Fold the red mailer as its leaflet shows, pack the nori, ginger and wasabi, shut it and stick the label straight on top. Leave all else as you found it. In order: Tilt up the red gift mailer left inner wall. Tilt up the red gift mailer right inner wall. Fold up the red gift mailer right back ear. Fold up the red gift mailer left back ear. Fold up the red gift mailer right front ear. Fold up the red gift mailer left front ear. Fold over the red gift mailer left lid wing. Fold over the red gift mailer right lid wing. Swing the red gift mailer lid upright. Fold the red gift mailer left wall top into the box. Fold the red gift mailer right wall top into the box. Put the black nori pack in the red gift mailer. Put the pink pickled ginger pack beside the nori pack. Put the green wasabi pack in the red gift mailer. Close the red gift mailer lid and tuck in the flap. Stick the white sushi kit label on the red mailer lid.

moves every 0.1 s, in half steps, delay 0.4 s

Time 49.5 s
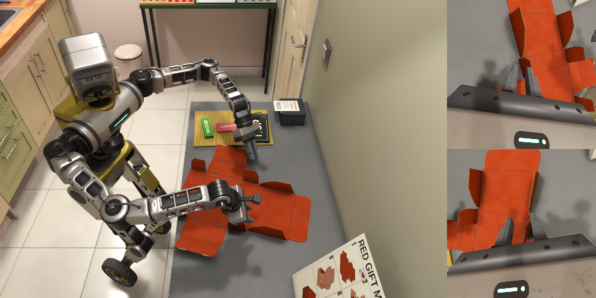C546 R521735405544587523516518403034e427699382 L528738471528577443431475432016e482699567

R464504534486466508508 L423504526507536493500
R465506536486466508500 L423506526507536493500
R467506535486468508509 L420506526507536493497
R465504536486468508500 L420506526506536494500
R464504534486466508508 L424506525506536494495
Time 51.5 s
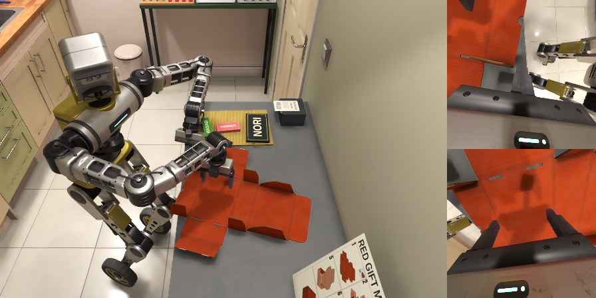C546 R494749448500600500596500473097e439697401 L462753479486587452404500527000e475703578

R500560500 L510500496
R501536499 L509498497
R500524500 L509498497
R500522500 L511496497
R500522500500500500500 L520484492
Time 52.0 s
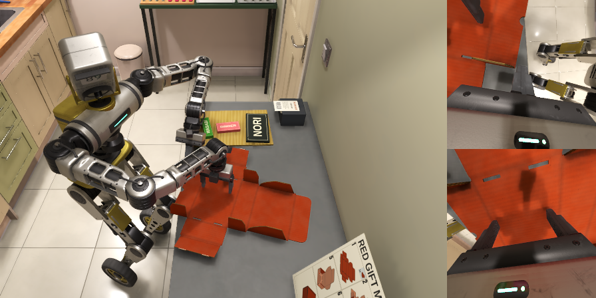C546 R494759448499600500596501473097e439701402 L463753479486587452404500527000e475703578

L531470489
L543468487
L548472487
L554478484
L558486483
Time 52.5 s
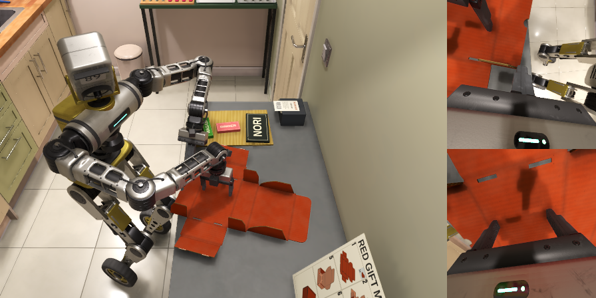C546 R494762448500600500596500473096e439704402 L466750478486587452404500527000e476702577

L560498485e512494483
Re497504497 L558508486
L557520487
L550526489
L531524495
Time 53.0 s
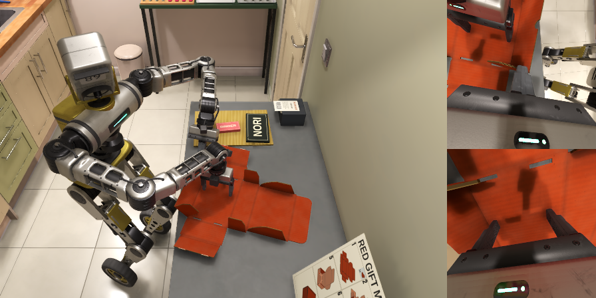C546 R494762448500600500596500473096e439704402 L478744474486586451404500528000e479700573

L516512499
L528482498
L554452490502500496500
L578456481497500491500
L593484476497500489500
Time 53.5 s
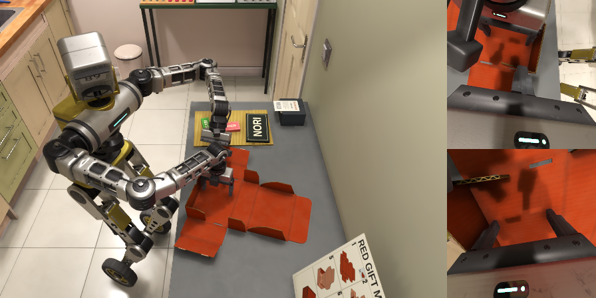C546 R494762448500600500596500473096e439703402 L489745471486586451404500527000e481700569

L600502474498500486500
L601506473496500484500e517498457
L601506473495500483500
L603506472495500483500
L601508470496498484500
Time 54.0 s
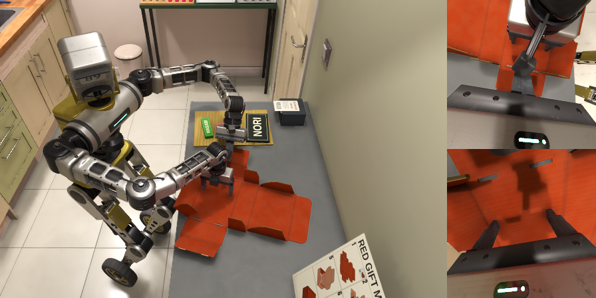C546 R494762448500600500596500473096e439703402 L507738467492586450404506527000e484699562

L594508474495498486500
L560504485496500490500
L523504495
hold
hold
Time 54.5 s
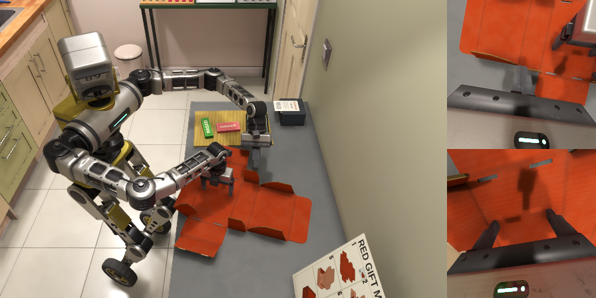C546 R494762448500600500596500473096e439703402 L534739460504585447406521527000e489699549

hold
hold
hold
L504504499
hold
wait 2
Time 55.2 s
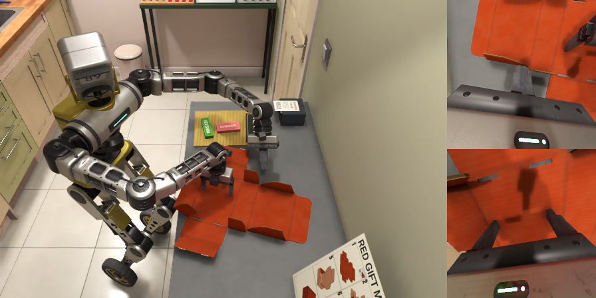C546 R494762448500600500596500473096e439703402 L539739459506584446407524527000e490700544

L502528496
L500554492e500514494
L500564492e500520492
L500554494
L492534500
L483510505501500501500
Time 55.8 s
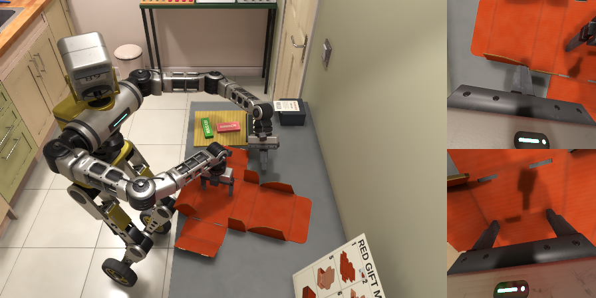C546 R494762448500600500596500473096e439703402 L539742459506584446407524527000e490701544

L477484508503500506500
L467474509504500510500
L460472510504500513500
L453474512505502514500
L449482513505502514500
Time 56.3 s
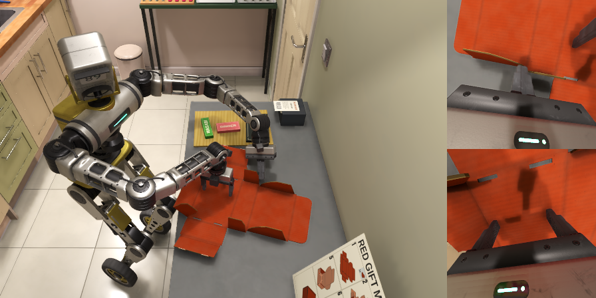C546 R494762448500600500596500473096e439703402 L537752458507584446407524526000e489705544

L447490514505502514500
L446502516505502514500
L444512517504502513500e492498530
L447522517
R499516499500500500482 L454528516
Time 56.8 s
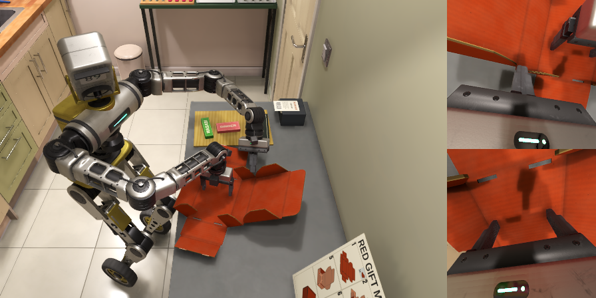C546 R494762449500600500596500474096e439703402 L527745461499586448405515526000e489702549

R496484496 L471526511504500504500
R490446490500500500473
R486414483
R475414477e485450464
R461424471e477456456
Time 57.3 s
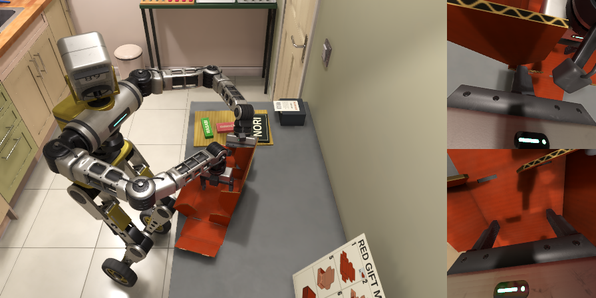C546 R494761449500600500596500474095e439703402 L514745464493586449404509527000e486701557

R453434462
R452452449
R455472441503502500500
R462492434504502499500
R469506430506500500500
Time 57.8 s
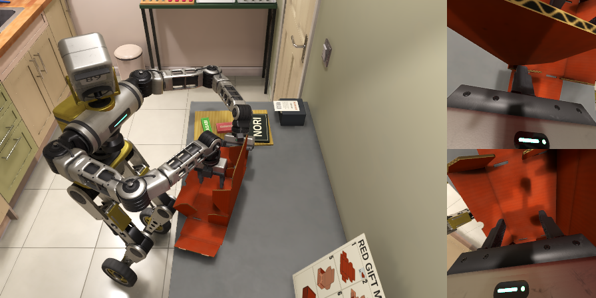C546 R488743443500600500596500474068e435694394 L513745464492586449404508527000e486702557

R472514430506500500500
R475514436
R484508460
R495504486501500501500
R501502499
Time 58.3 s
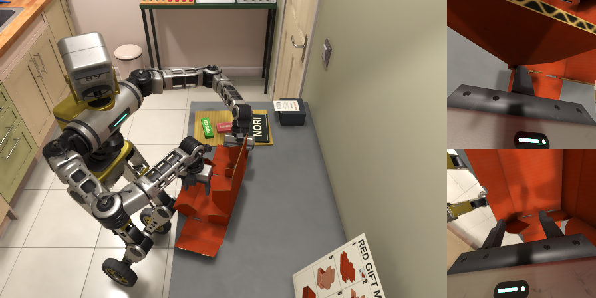C546 R476736427502600503596499473068e423693378 L513745464492586449404508527000e486702557

hold
hold
hold
R501514499
R500528497
